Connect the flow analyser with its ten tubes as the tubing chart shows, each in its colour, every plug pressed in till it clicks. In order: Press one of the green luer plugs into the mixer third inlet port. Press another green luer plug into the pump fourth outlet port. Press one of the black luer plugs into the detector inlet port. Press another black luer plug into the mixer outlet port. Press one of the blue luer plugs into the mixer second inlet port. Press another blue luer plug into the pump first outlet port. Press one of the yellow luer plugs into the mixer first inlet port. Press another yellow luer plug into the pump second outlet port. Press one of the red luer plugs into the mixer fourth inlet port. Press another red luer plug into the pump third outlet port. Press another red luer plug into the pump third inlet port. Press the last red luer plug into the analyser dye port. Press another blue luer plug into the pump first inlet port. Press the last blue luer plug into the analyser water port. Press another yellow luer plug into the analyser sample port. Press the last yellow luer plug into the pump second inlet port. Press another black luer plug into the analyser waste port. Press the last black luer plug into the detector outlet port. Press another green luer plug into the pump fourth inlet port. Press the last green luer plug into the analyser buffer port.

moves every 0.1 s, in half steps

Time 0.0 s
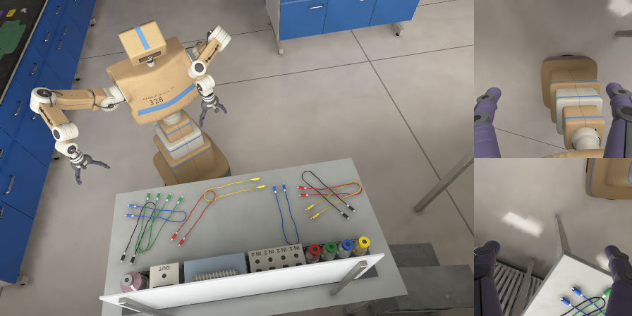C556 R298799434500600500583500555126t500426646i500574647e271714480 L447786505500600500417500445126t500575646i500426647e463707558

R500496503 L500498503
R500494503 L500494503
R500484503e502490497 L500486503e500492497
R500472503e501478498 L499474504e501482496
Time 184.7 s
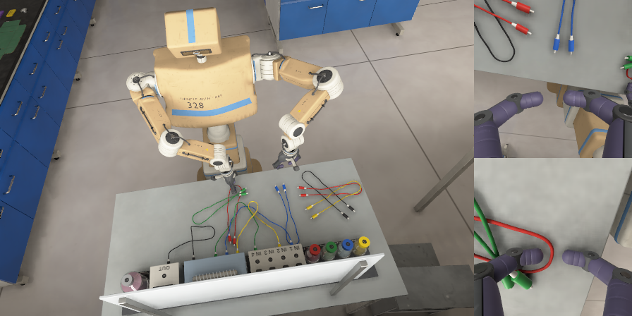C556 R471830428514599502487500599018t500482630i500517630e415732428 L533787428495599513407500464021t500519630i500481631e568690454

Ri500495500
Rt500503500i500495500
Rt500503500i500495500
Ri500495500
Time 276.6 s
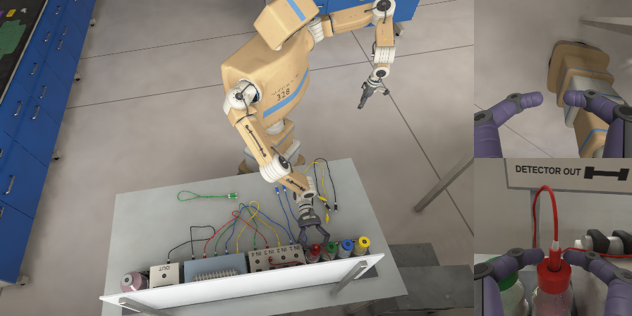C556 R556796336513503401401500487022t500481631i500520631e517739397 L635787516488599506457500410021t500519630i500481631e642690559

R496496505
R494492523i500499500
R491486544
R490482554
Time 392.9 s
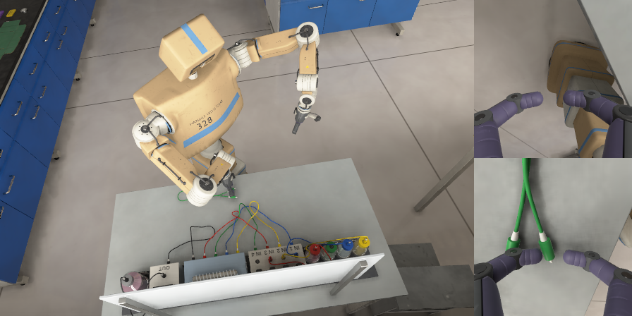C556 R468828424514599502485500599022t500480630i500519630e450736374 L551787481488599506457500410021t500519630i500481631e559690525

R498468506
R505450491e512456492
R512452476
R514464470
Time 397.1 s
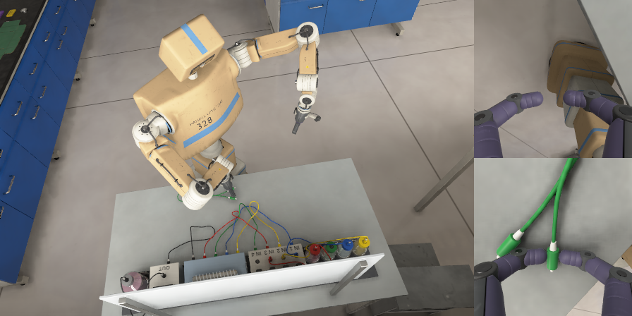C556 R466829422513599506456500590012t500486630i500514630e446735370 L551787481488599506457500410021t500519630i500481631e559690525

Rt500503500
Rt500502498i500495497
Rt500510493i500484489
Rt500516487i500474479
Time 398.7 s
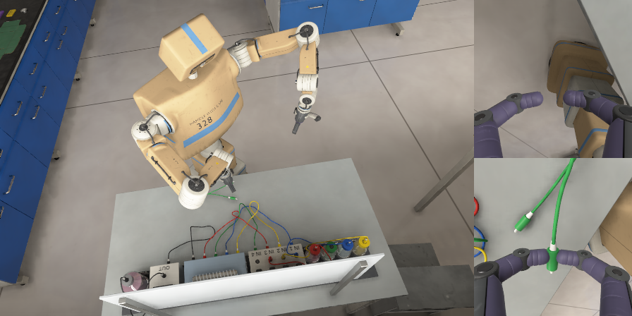C556 R467809420504599516452487587006t500488629i500511630e445719364 L551787481488599506457500410021t500519630i500481631e559690525

R495372478527484521500
R497372478526486516500
R497372478525488507500
R497374478524488502500
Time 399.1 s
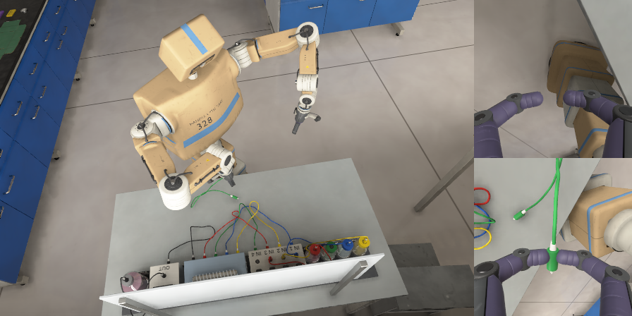C556 R466782416492594533446468578006t500488629i500511630e434702356 L551787481488599506457500410021t500519630i500481631e559690525

R495372478525486494500e435438482
R494372482524486489500e431444484
R492372484523484480500e426452487
R491374485521482473500
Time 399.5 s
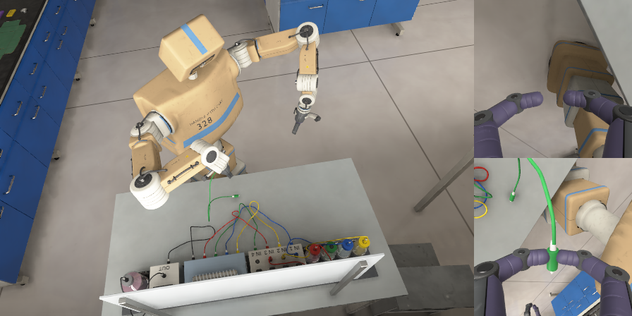C556 R465754412496588548435461565006t500488629i500511630e418689352 L551787481487599506457500410021t500519630i500481631e559690525

R489376488518480468500
R487376490516480461500
R488388493510480462500
R488408496505482465500
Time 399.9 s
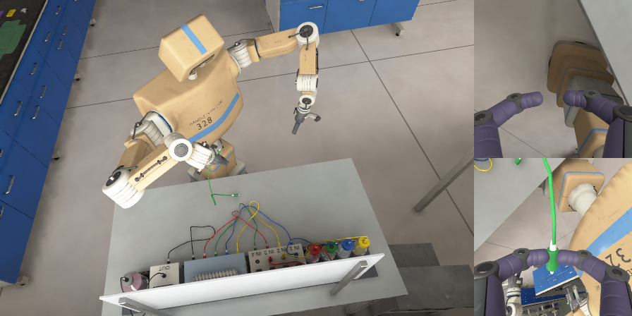C556 R463729409511582557418475552006t500488629i500511630e402684352 L551787481488599506457500410021t500519630i500481631e559690525

R491414498500484464500
R490404497498482458500
R487388497496480451500
R484380498496482448500e446484513
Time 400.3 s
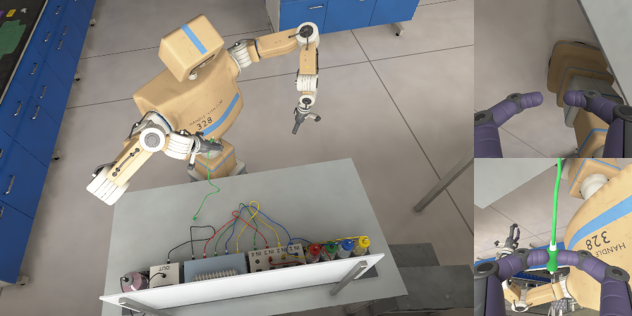C556 R462708408529576558409504540006t500488629i500511630e391681353 L551787481488599506457500410021t500519630i500481631e559690525

R485376496497484446500e449486516
R487374497497488446500i500471475
R490376497497490449500
R492376497499492450500
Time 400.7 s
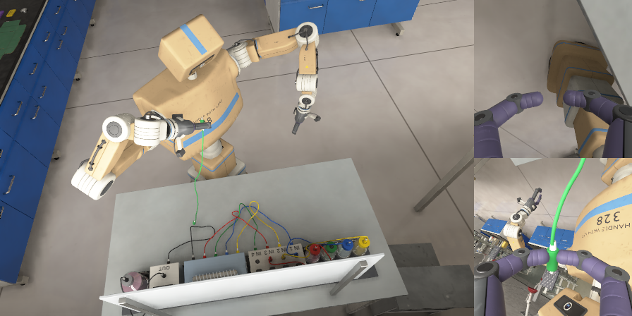C556 R460681407551562560414540531006t500488629i500511630e382678356 L551787481488599506457500410021t500519630i500481631e559690525

R493392499498496458500
R494414501499498469500
R497442500501498480500
R499474502
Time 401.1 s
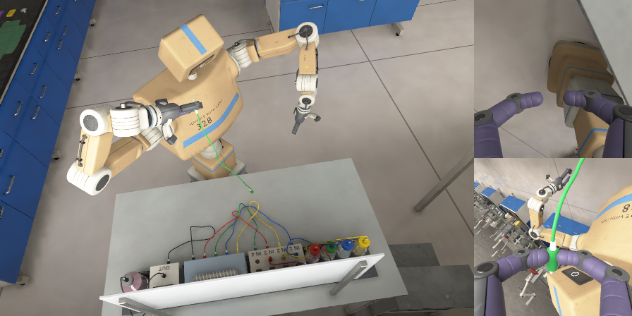C556 R459662406563549561426560528006t500488629i500511630e380675358 L551787481488599506457500410021t500519630i500481631e559690525

hold
hold
hold
hold
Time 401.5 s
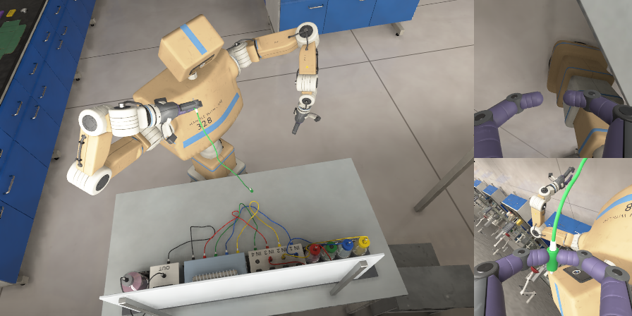C556 R459661406563548561426561528006t500488629i500511630e380675358 L551787481488599506457500410021t500519630i500481631e559690525

hold
hold
R499500504
hold
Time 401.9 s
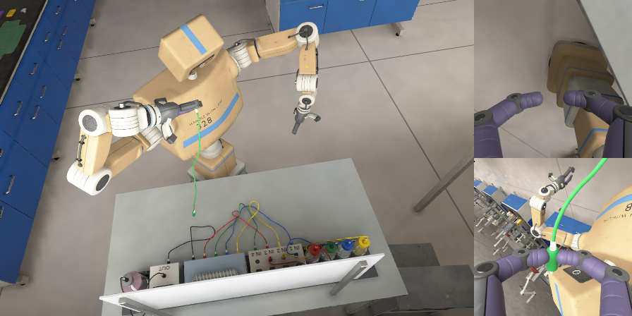C556 R459662406563548561426561529006t500488629i500511630e380676358 L551787481488599506457500410021t500519630i500481631e559690525

hold
hold
hold
hold
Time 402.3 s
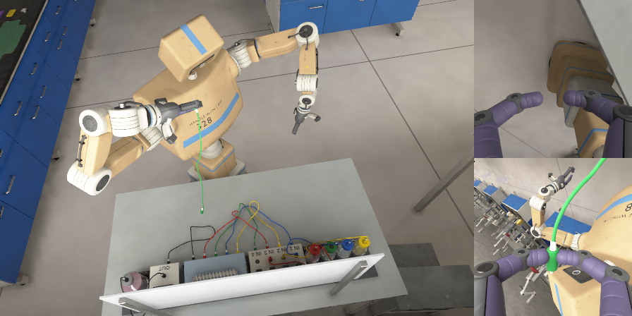C556 R459662406563548561426561529006t500488629i500511630e380676358 L551787481488599506457500410021t500519630i500481631e559690525

hold
hold
hold
hold
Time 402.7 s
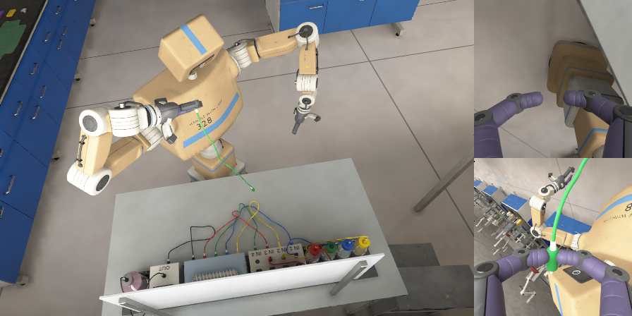C556 R459662406563548561426561529006t500488629i500511630e380676358 L551787481488599506457500410021t500519630i500481631e559690525

hold
hold
hold
hold
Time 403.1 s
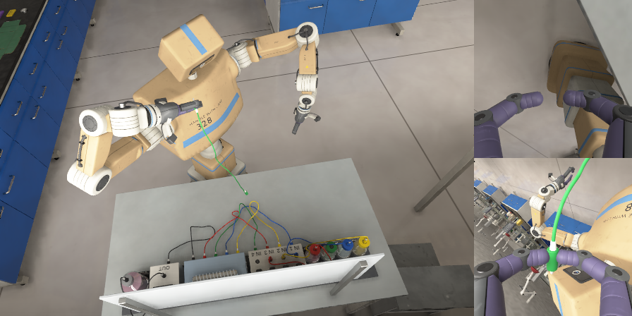C556 R459662406563548561426561529006t500488629i500511630e380676358 L551787481488599506457500410021t500519630i500481631e559690525

Rt500518488i500471474
hold
hold
hold
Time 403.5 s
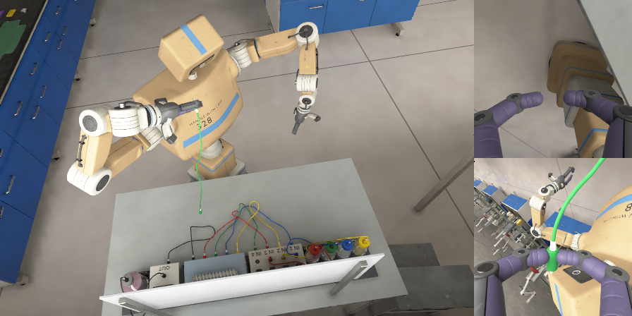C556 R459662406563548561426561529006t500488629i500511630e380676358 L551787481488599506457500410021t500519630i500481631e559690525

hold
hold
hold
hold
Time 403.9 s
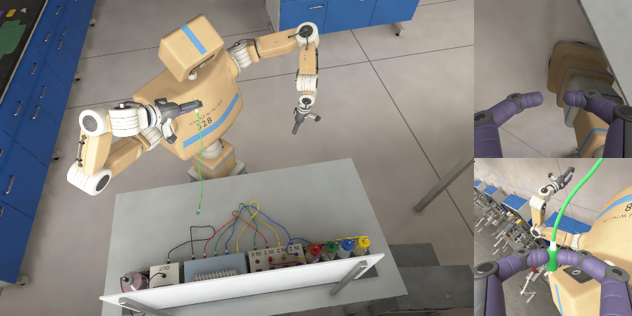C556 R459662406563548561426561529006t500488629i500511630e380676358 L551787481488599506457500410021t500519630i500481631e559690525

hold
hold
hold
hold
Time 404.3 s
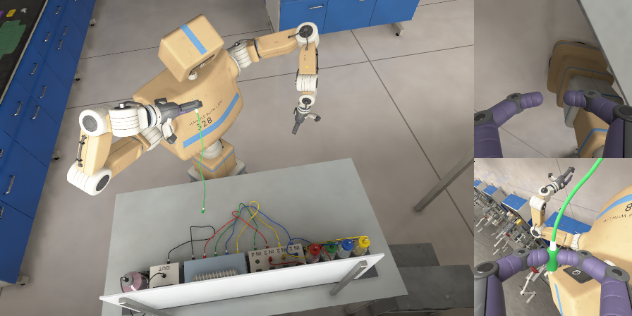C556 R459662406563548561426561529006t500488629i500511630e380676358 L551787481488599506457500410021t500519630i500481631e559690525

hold
hold
hold
hold
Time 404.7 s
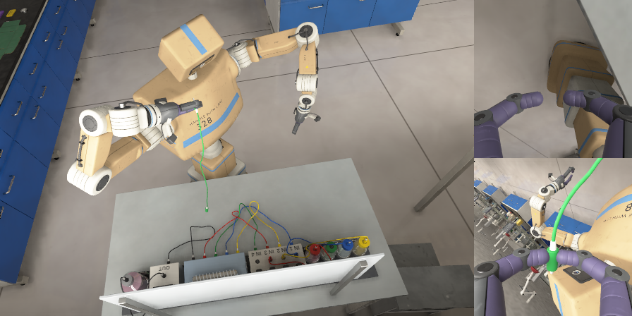C556 R459662406563548561426561529006t500488629i500511630e380676358 L551787481488599506457500410021t500519630i500481631e559690525

hold
hold
hold
hold
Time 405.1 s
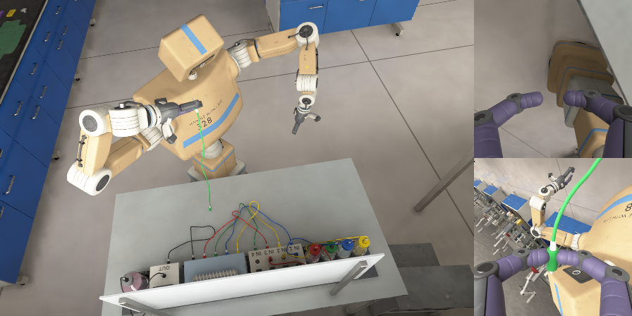C556 R459662406563548561426561529006t500488629i500511630e380676358 L551787481488599506457500410021t500519630i500481631e559690525

hold
hold
hold
hold
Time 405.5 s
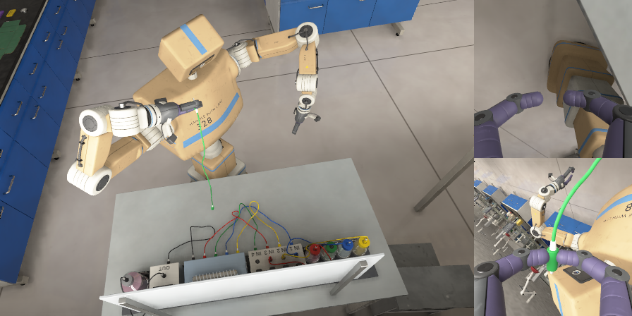C556 R459662406563548561426561529006t500488629i500511630e380676358 L551787481488599506457500410021t500519630i500481631e559690525

hold
hold
hold
hold
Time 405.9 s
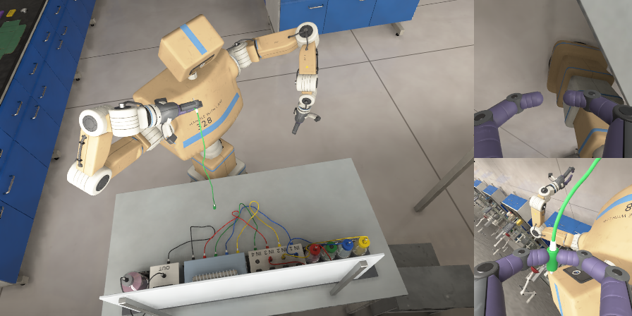C556 R459662406563548561426561529006t500488629i500511630e380676358 L551787481488599506457500410021t500519630i500481631e559690525

hold
hold
hold
hold
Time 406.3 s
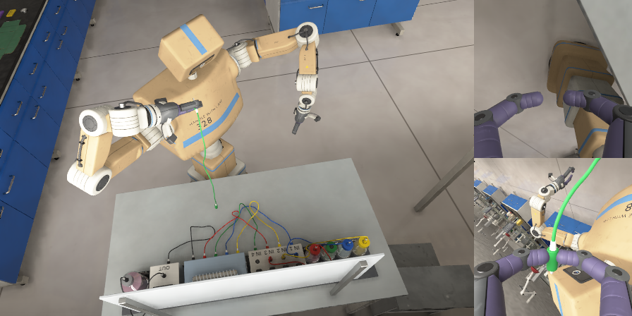C556 R459662406563548561426561529006t500488629i500511630e380676358 L551787481488599506457500410021t500519630i500481631e559690525

hold
hold
hold
hold
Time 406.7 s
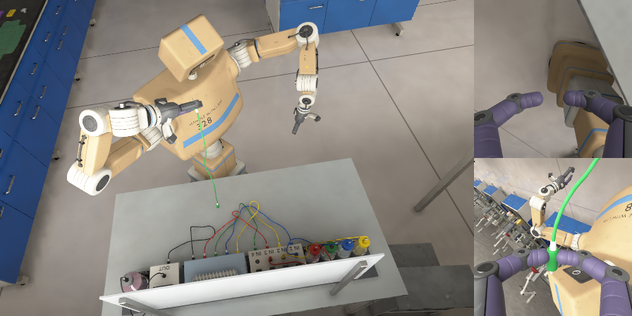C556 R459662406563548561426561529006t500488629i500511630e380676358 L551787481488599506457500410021t500519630i500481631e559690525

hold
hold
hold
hold
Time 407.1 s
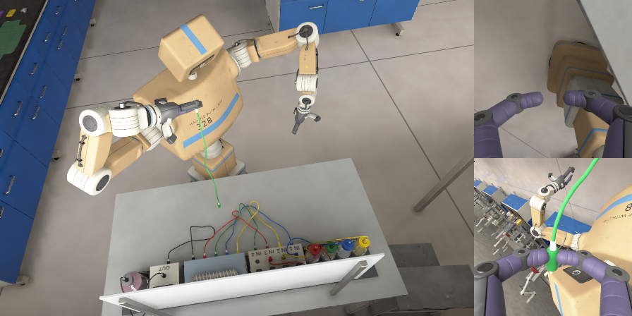C556 R459662406563548561426561529006t500488629i500511630e380676358 L551787481488599506457500410021t500519630i500481631e559690525

hold
hold
hold
hold
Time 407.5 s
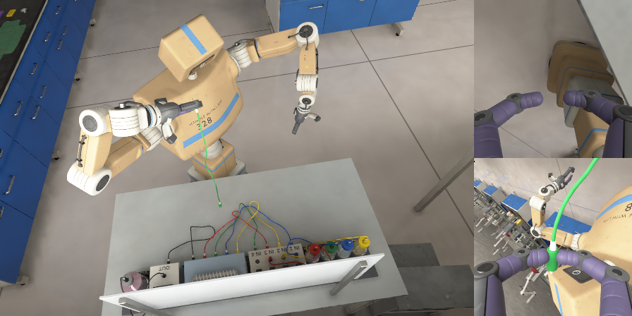C556 R459662406563548561426561529006t500488629i500511630e380676358 L551787481488599506457500410021t500519630i500481631e559690525

hold
R527498504504502501500t500517489i500471473
R557500505508504503500
R589502507515506507500
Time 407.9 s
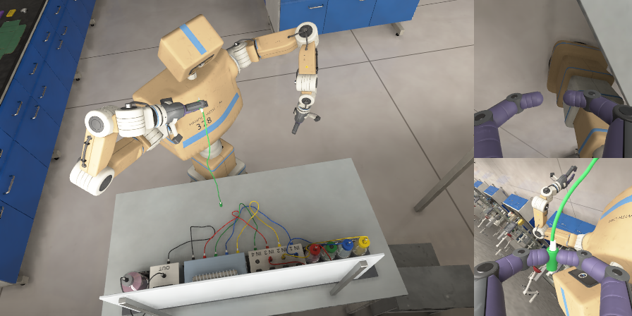C556 R465662406563547562426559531006t500488629i500511630e384675358 L551787481488599506457500410021t500519630i500481631e559690525

R612504510521508509500
R622504510527512508500
R625504510531514507500
R625504510536516506500e582518494
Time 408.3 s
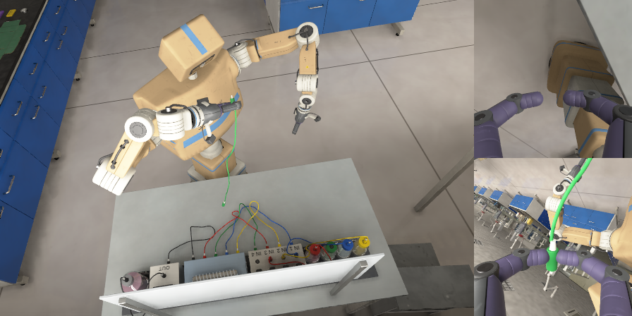C556 R491663408564540565424546546006t500488629i500511630e402674356 L551787481488599506457500410021t500519630i500481631e559690525

R628506510543518507500
R626506509549520506500
R623506509549522506500
R625506510555524505500
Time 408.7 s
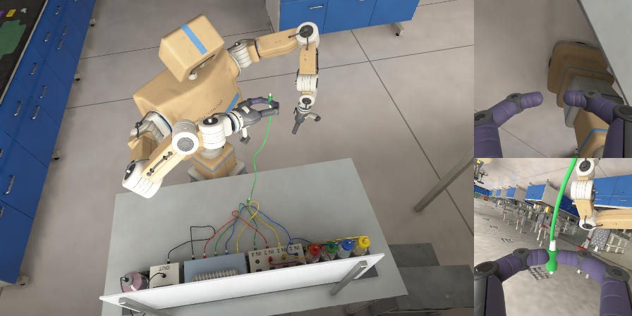C556 R519665410571522567430522567006t500488629i500511630e421681357 L551787481488599506457500410021t500519630i500481631e559690525

R625506510559524506500
R622512508565526506500
R612522505568528508500
R581552495566526514500
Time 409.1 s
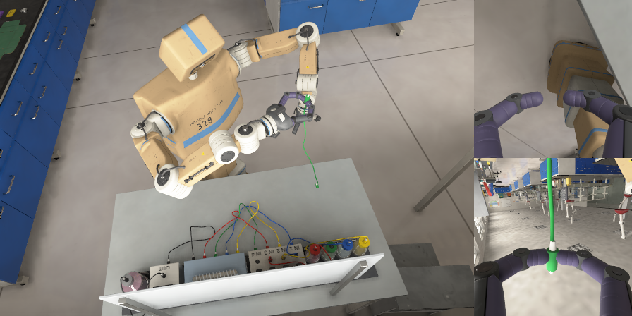C556 R546667412582498558443483580006t500488629i500511630e439695361 L551787481488599506457500410021t500519630i500481631e559690525

R548586485565522521500
R510606472565518524500e495612491
R480614461565514524500e465616483
R458610454564514523500e445610482
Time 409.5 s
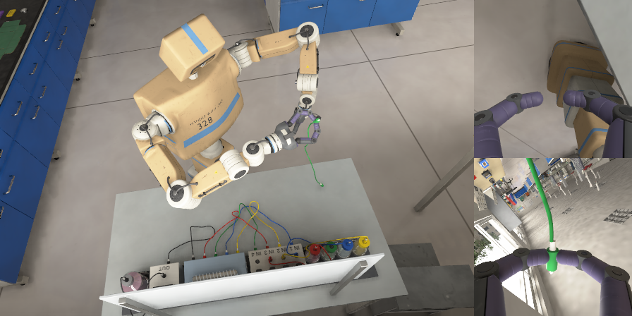C556 R551689406590490543461437567006t500488629i500511630e439718359 L551787481488599505457500410021t500519630i500481631e559690525

R449602454562514521500
R450590457559514519500
R451582459557514515500
R456566462554514512500
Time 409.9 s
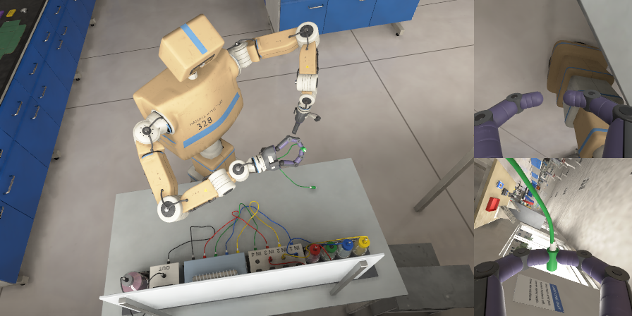C556 R541710396595488527478409536006t500488629i500511630e424738358 L551787481488599505457500410021t500519630i500481631e559690525

R460560463554514510500
R459562462558516508500
R452566457566520507500
R452564454569522504500e445560530
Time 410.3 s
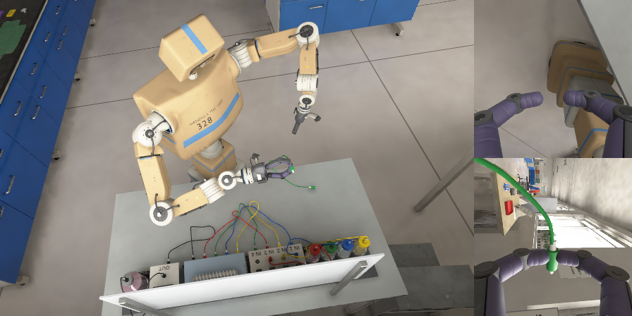C556 R532724386599487510488401494006t500488629i500511630e412752362 L551787481488599506457500410021t500519630i500481631e559690525

R454562455570522499500e449554536
R454562455572522496500e453556547
R452558454572524493500e458556553
R452556454570526489500e462554557
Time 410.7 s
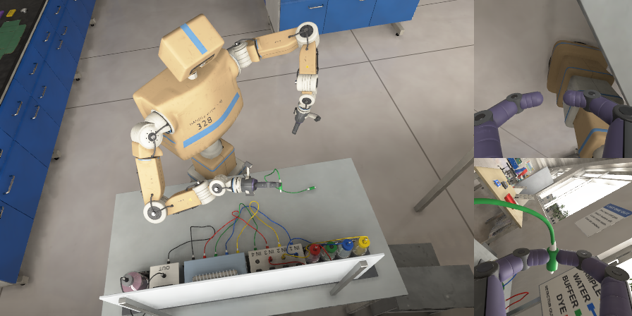C556 R522738375598488487482418446006t500488629i500511630e400763371 L551787481488599506457500410021t500519630i500481631e559690525

R452554451567526484500
R450554450565528480500
R450556447563532479500
R452560439560538476500
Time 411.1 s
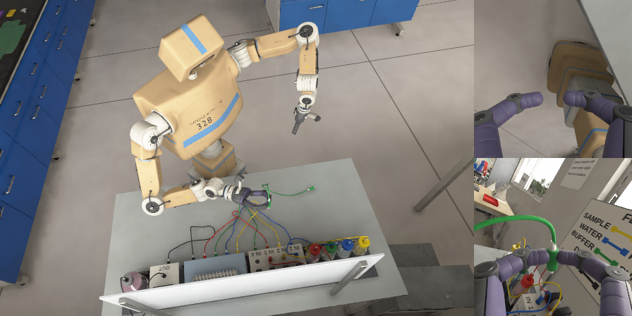C556 R511751363591489461460456420006t500488629i500511630e393773384 L551787481488599506457500410021t500519630i500481631e559690525

R454566430557542477500
R457574425549546480500
R465576426540548486500e544524561
R471572431529544492500
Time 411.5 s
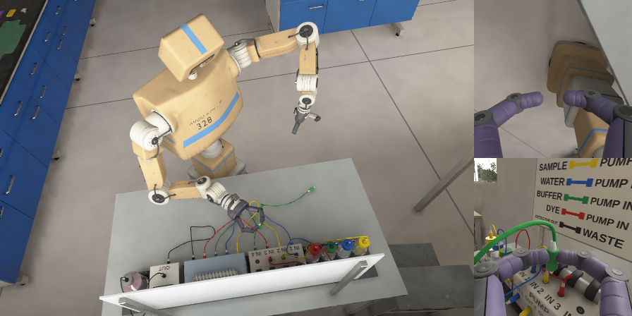C556 R502767347573497432432493427006t500488629i500511630e396779398 L551787481488599506457500410021t500519630i500481631e559690524

R475566432524542499500
R485560432519540505500
R497554436515536507500
R503546448512528507500i500471472
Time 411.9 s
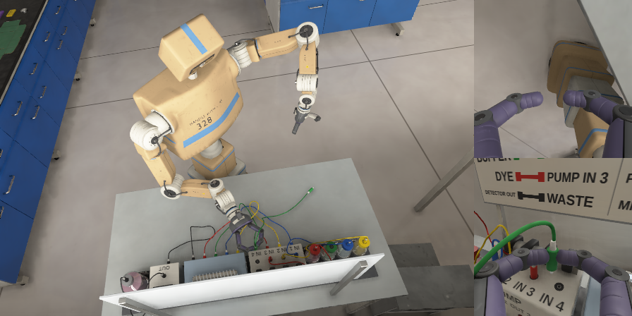C556 R498782331550509414414501450006t500488629i500511630e409780405 L551787481488599506457500410021t500519630i500481631e559690524

R506540461508520506500
R505538478503512505500
R502536488
R500520497
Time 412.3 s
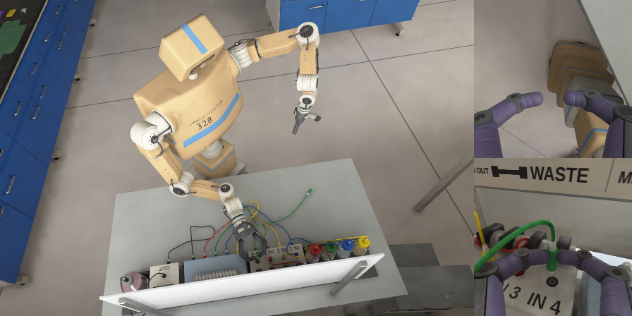C556 R499792325541514410409500459006t500488629i500511630e418779406 L551787481488599506457500410021t500519630i500481631e559690525

hold
hold
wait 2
R498496499
R498496496
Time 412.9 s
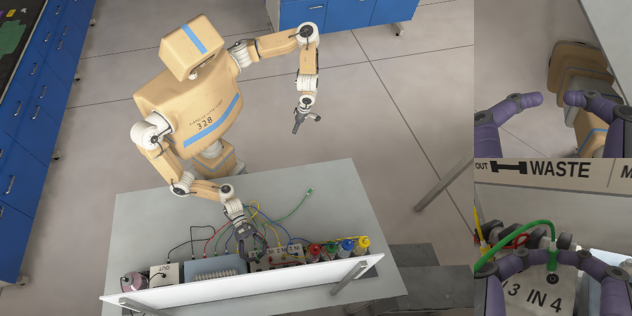C556 R499792325541514410409500458006t500488629i500511630e418779406 L551787481488599506457500410021t500519630i500481631e559690525

hold
hold
R497496500
hold
R497498500498500499500
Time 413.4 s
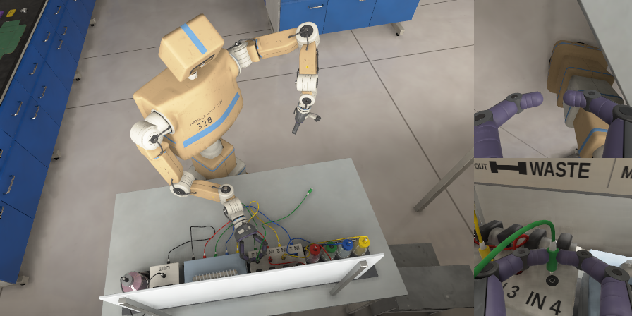C556 R499792325541514410409500458006t500488629i500511630e418779405 L551787481488599506457500410021t500519630i500481631e559690525

R494502501489500494500
R493508502483500492500
R495510503487500494500
R498508503
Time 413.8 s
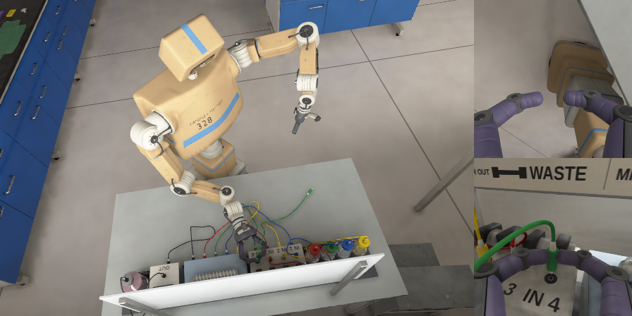C556 R498794325542505409409500458006t500488629i500511630e419779406 L551787481488599506457500410021t500519630i500481631e559690525

R497506500
R497506500
R497508500
R497508500
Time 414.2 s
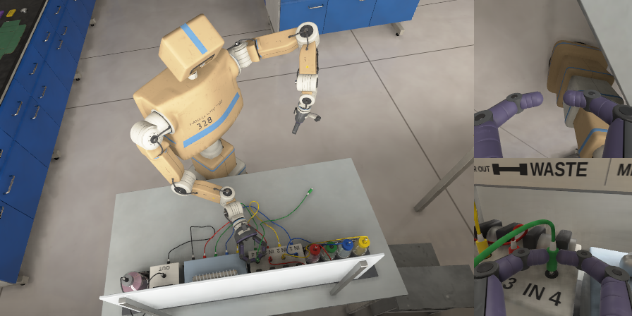C556 R498796325542504409409500458006t500488629i500511630e419778407 L551787481488599506457500410021t500519630i500481631e559690525

R497510500
R497516500
R497520500
R496524502
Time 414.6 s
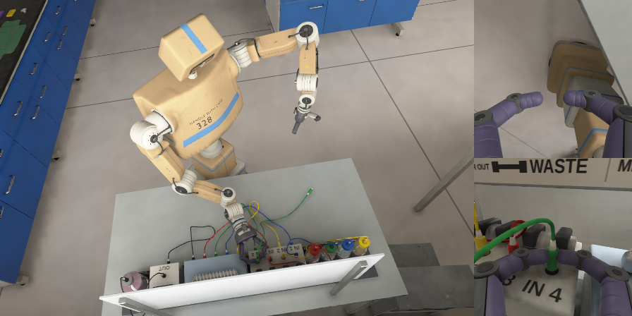C556 R498797325542503409409500458006t500488629i500511630e421778407 L551787482488599505457500410021t500519630i500481631e559690524

R496522502
hold
R497508500t500519486i500471477
R497504500
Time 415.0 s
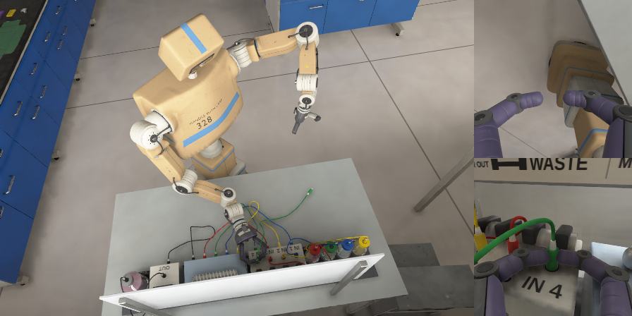C556 R498798325541503409409500458006t500488629i500511630e421778407 L551787481488599505457500410021t500519630i500481631e559690524

Re498500493
hold
hold
hold
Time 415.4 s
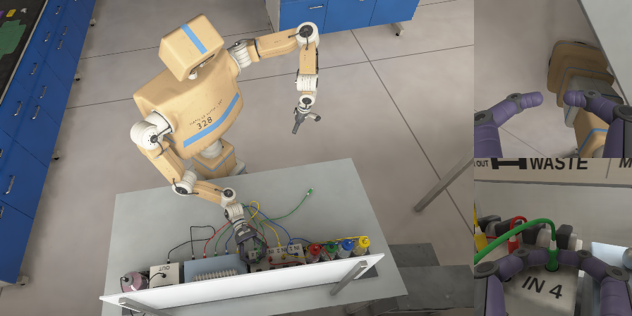C556 R498798325541504409409500459006t500488629i500511630e420778406 L551787481488599505457500410021t500519630i500481631e559690524

R497496500
R497492500
R497490500
hold
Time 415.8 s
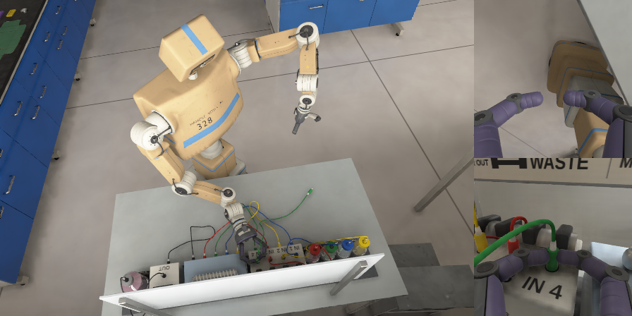C556 R498798325541505409409499458006t500488629i500511630e420778406 L551787481488599506457500410021t500519630i500481631e559690525

hold
hold
R497496500t500510494i500483490 L479506494500506500500
R497498500t500501500i500499500 L458518485500516500500
Rt500498500i500502500 L440528475498530499500
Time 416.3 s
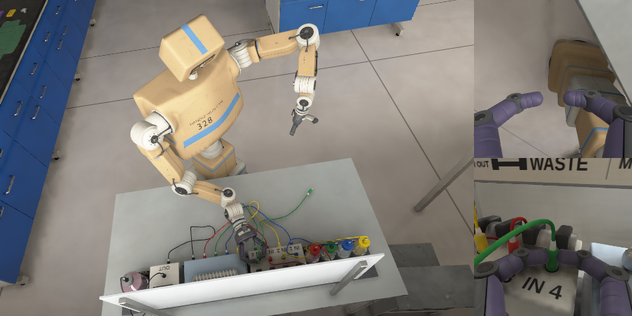C556 R498798325542504409409500458006t500488630i500511631e420778406 L547789480488599506452500412021t500519630i500481631e559691522

Rt500496500i500504500 L425536469498542499500
Rt500492500i500508499 L416542464501554498500
Rt500492500i500508499 L412544463501560498500
R497500500t500496500i500505500 L413542464500556500500
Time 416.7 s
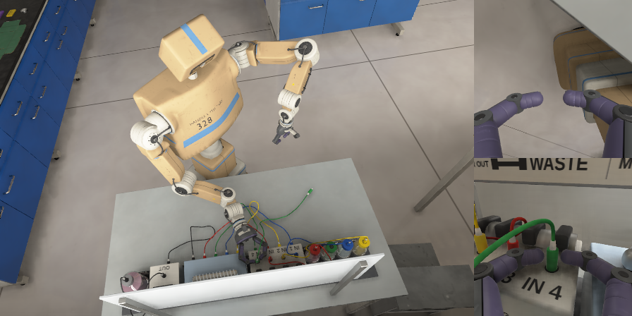C556 R498798325541504409409500458021t500480630i500518630e420778406 L530798472492599511422501437021t500519630i500481631e555697503

R496498505 L421538468499548502500
R488490524t500501500 L436532474499534502500
R479482542t500501500 L453522483500520500500
R477482551 L473510492500510500500e484504472
